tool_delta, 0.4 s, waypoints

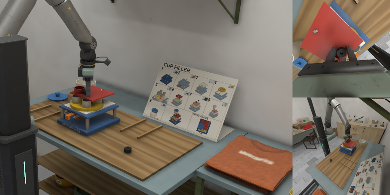R -231 618 1667, 1 100 -1, 12 -1 -99, 36. Base. Camera 1590, 2 35 94, 100 -5 0

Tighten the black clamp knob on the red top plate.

R499502500500500554464 B500500500
